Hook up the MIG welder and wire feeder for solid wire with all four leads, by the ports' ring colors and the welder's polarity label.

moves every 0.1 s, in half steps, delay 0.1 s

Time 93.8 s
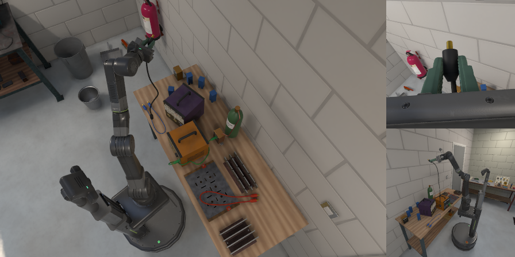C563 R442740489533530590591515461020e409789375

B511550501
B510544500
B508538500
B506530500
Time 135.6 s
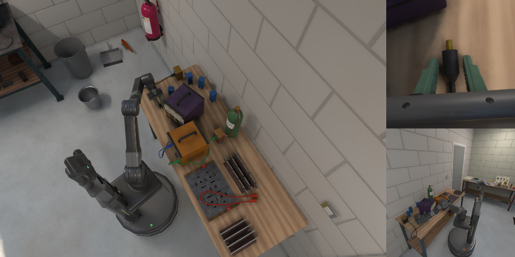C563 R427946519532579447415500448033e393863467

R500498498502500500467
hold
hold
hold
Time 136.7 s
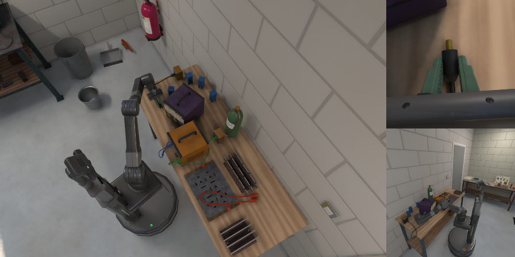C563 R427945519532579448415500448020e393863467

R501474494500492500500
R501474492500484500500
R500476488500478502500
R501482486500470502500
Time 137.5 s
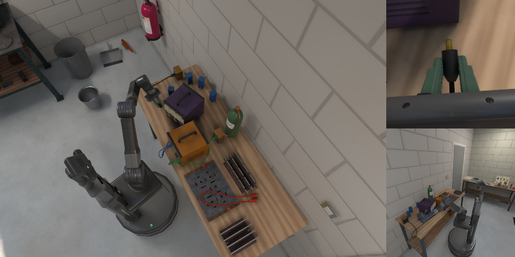C563 R428939516547579460436499423020e390852457

R503496481500450500500
R503494481498450500500
R503494481498450502500
R501494482498448502500
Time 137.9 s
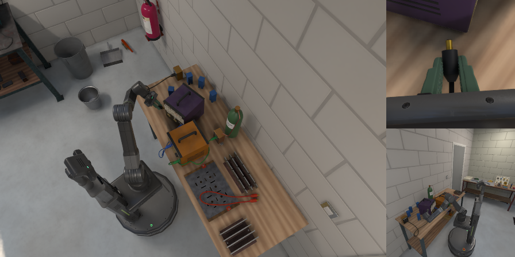C563 R428938512558579479469498405020e388843447

R501494482500448500500
R501494482500450500500
R501494484498450502500
R501492484498450502500
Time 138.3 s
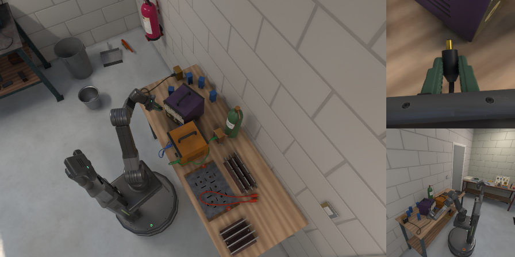C563 R429937508561579501506497400020e388836435

R503492483498450500500
R503494483498450500500
R501494484498450500500
R501494484498450500500
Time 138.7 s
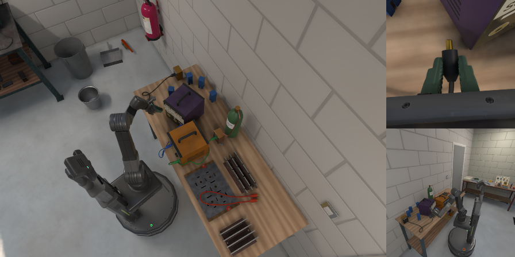C563 R429936505556580522543495410020e390830424

R501494482500450500500
R501494484500452500500
R501494484498454500500
R501494486498462500500
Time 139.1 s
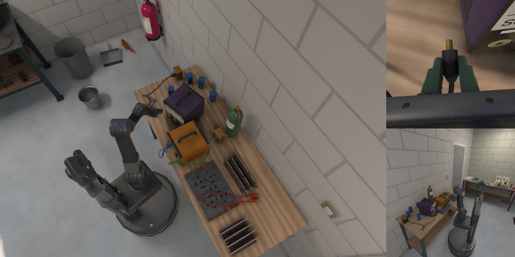C563 R429935502545580540572494431020e393826413

R502496487500470500500
R499496492500480500500
R499498494498488500500
R500498498500494500500
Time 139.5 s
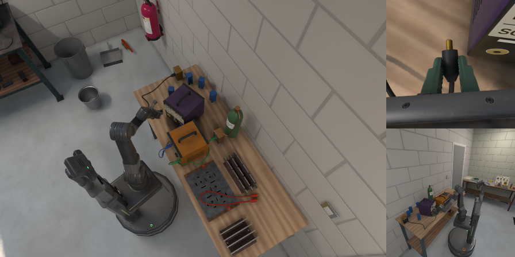C563 R429934500534580549587494450020e395824407

hold
hold
hold
R499498494498506502500
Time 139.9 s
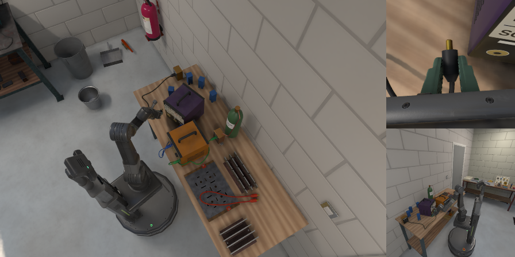C563 R429934500533580549587494452020e395824407

R496498491497514507500
R493496485498524511500
R496496478498530513500
R507496472497526509500
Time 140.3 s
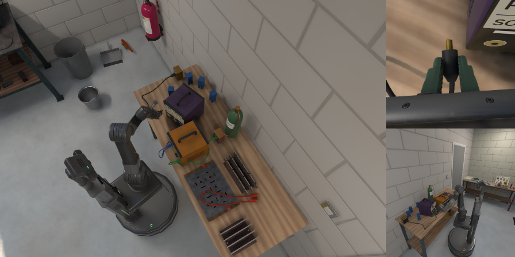C563 R428934497535583544581498441020e394824406

R519500468499516506500
R530504464
R534506465
R533504468
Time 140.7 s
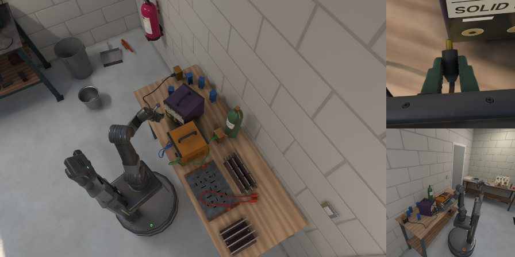C563 R433934491535585540574501433020e395823403

R528504475
R520502484
R513502494
R508500501
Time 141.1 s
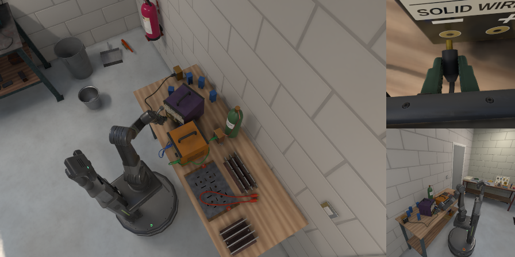C563 R438935487536585540574500433020e396823401

R507498505
R510498508
R512498510
R513498514
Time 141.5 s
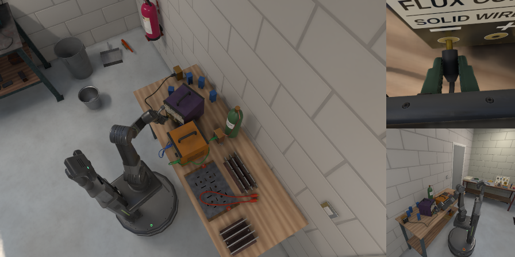C563 R440935488535585540574500433020e397823402

R515500516502500498500
R517500515
R517498517
R518498519
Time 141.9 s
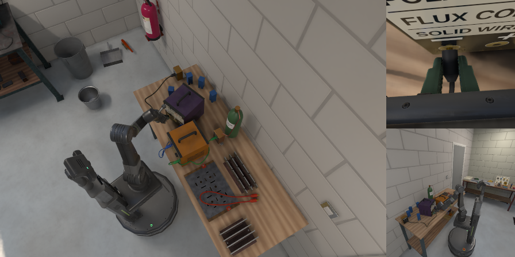C563 R442935490536585539574500433020e397824405

R517498517504500497500
hold
hold
R507498507
R502500500506500497515
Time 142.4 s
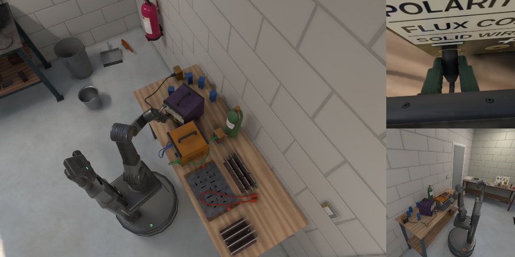C563 R442935491536585539574500433020e398824406

R502498498
hold
R502498500
hold
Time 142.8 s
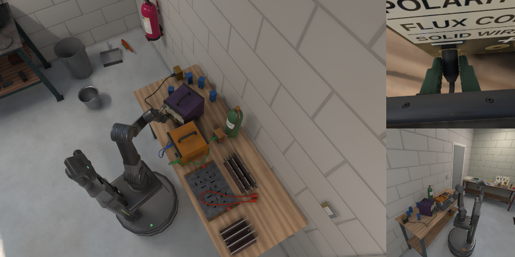C563 R442935491536584541574500433033e398824405

hold
R500498498500500500500
R499494496
R497486494
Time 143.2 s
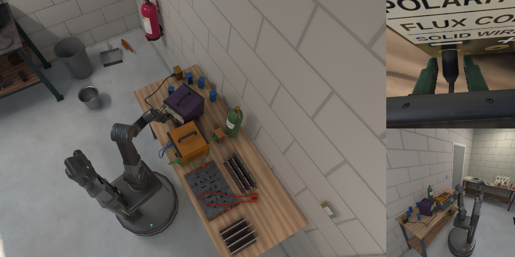C563 R442935491537584541574500433035e397824404

R492476487500504500500
R486468480500506500500
R481458471502510498500
R479456461504516497500
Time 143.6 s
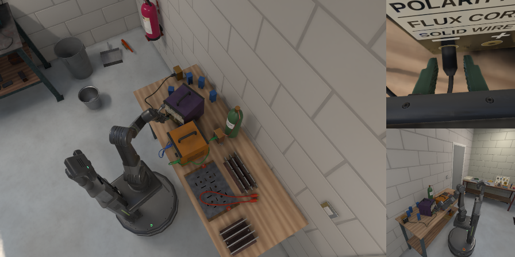C563 R440930488538584540572500431035e395822396

R478458457504518497500
R481466461502518498500
R487476470502514498500
R490486477502512498500
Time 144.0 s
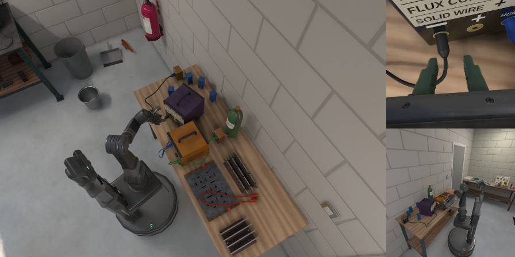C563 R436922480544582537564500423035e393821386

R496492487
hold
hold
hold
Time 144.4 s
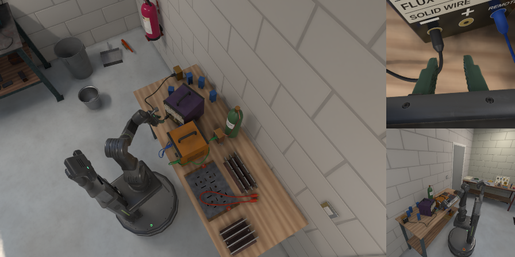C563 R435920477547581535559500420035e393821382

hold
hold
R500502502
hold
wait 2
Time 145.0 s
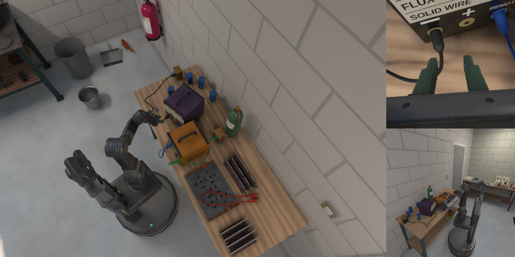C563 R435920477547581535559500420035e393821383

hold
B496496500
B488489500
B480481500
B472473501
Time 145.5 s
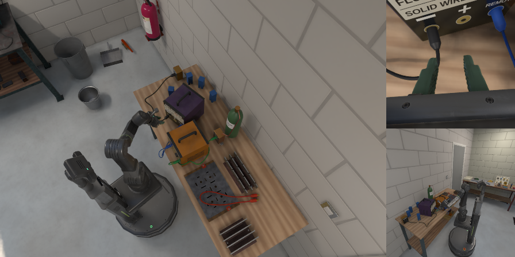C563 R435921474547581535559500420035e393821380

B465467501
B459462500
B456458500
B453455501
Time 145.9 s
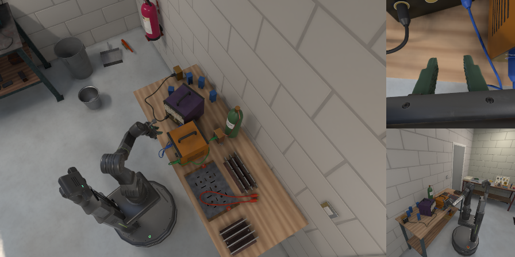C563 R432920452547581535560500420035e391821361

B451454501
B451454501
B453456501
B456458501
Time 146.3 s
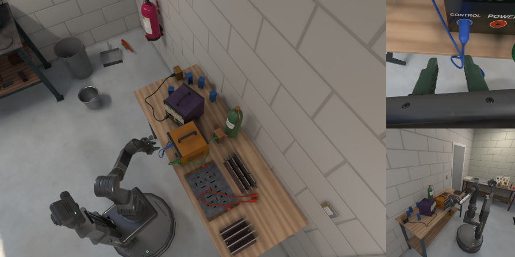C563 R429920423547581535560500420035e388821333

B460462500
B466467500
B472474500
B480481501
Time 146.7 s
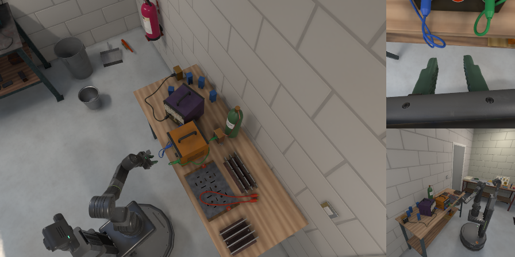C563 R427920401547581535560501420035e386821309

B488489501
hold
hold
R510502498 B500500500
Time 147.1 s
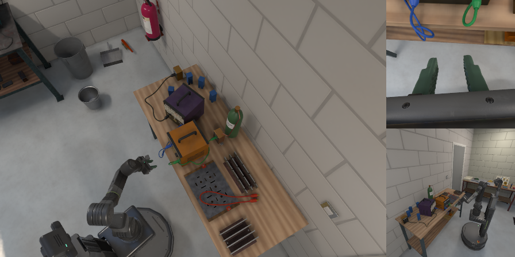C563 R426920395546581535560500420035e385821301

R523500492500502500500
R540500483
R555502478500504500500
R574502471500504500500
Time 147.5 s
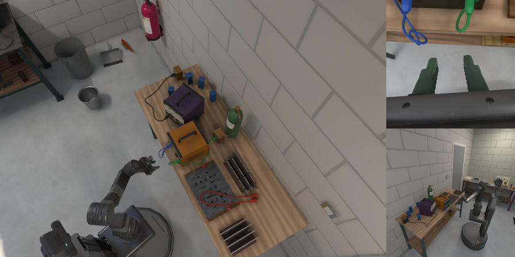C563 R434921392547581535559500419035e385821300

R591502466500506500500
R602502459500506500500
R608504458500506500500
R610504456500508498500
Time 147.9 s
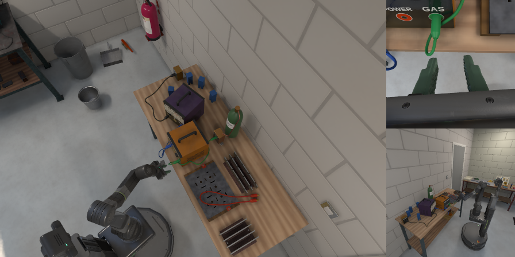C563 R452921385547582533556501417035e386821301

R610504456500508498500
R610502456500506498500
R612502456500506498500
R612502456498508500500
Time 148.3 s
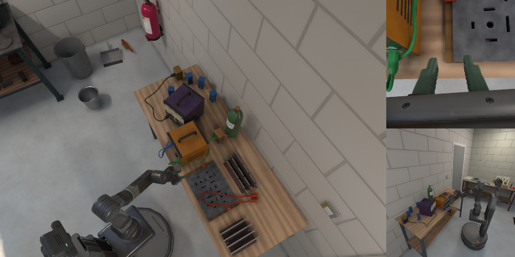C563 R476922376549581531552501415035e391822307

R612504458498508500500
R612504458500508498500
R610504456500508498500
R610502456500508500500
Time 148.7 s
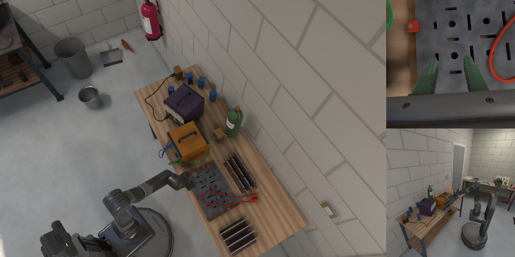C563 R503923366551581528547500412035e405824315

R610502456500506500500
R610504456498506498500
R610504456498508498500
R610502458500508498500
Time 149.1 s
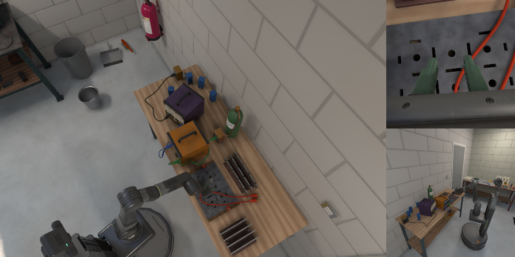C563 R524924358552582525544500410035e416827318

R608502456500506500500
R606502457500506500500
R608502458500508498500
R606506459500508498500
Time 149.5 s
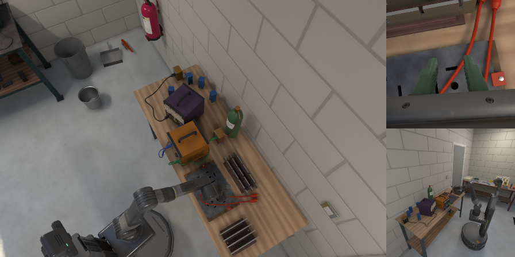C563 R551925348553582522538500408035e437837320

R605512461500508498500
R598518466501508496500
R588522472501510496500
R573522479501508494500
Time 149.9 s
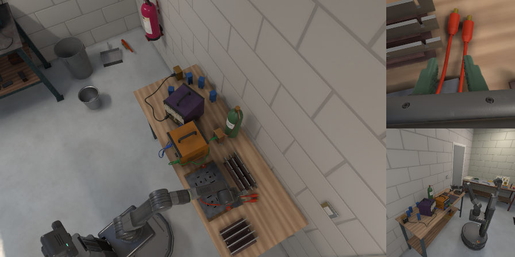C563 R570928342555581520534500406035e450845320

R558522486501506494500
R539518491501506496500
R524512496
R510502498500502498500
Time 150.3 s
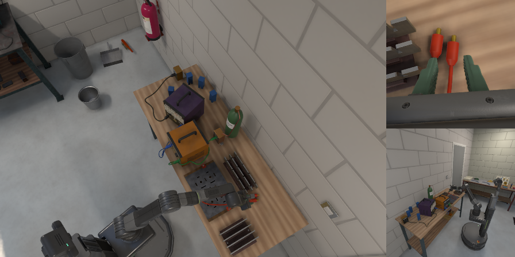C563 R582933339558579518529500404035e460854320

hold
hold
R496498503
hold
hold
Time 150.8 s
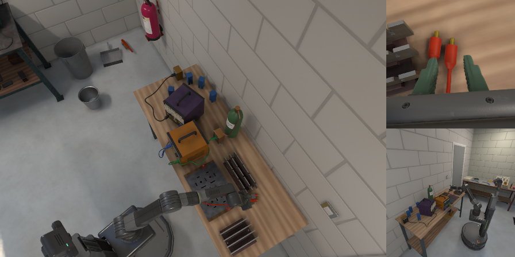C563 R583934339559579517528500404035e461855321

R496498501
R494496501
hold
hold
hold
